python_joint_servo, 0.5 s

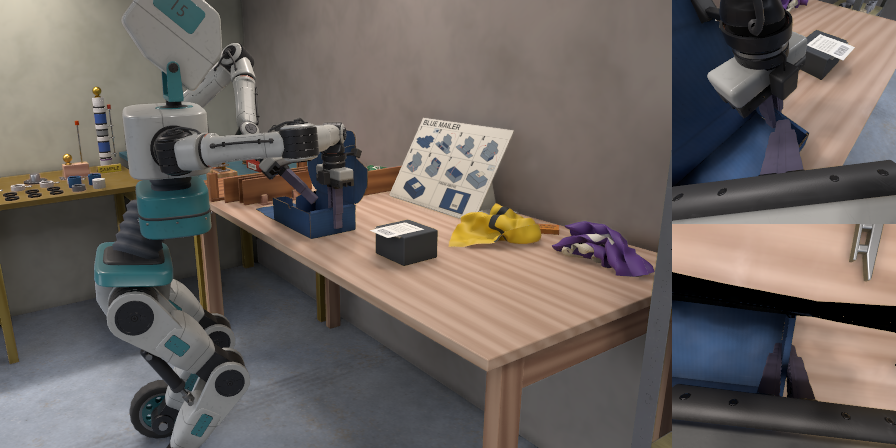R joints 97 34 -99 96 -85 85 -132, 480 -150 31, 1 -1 -100, 23 -97 1, 8. L joints 132 -4 -120 120 -127 46 -58, 416 -132 109, 60 -43 -67, -51 -85 9, 0. Torso joints 239. Base. Camera -41 -1755 536, 30 91 -29, 95 -31 -2
right.servo_j([1.695, 0.597, -1.720, 1.672, -1.489, 1.486, -2.307])
right.gripper.move(0.008)
left.servo_j([2.307, -0.070, -2.090, 2.103, -2.222, 0.797, -1.013])
left.gripper.move(0.000)
torso.move(0.239)
base.move(0.000, 0.000, 0.000)

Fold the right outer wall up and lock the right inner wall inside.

right.servo_j([1.689, 0.578, -1.737, 1.661, -1.506, 1.491, -2.297])
right.gripper.move(0.007)
left.servo_j([2.218, -0.116, -2.152, 2.037, -2.428, 0.736, -1.090])
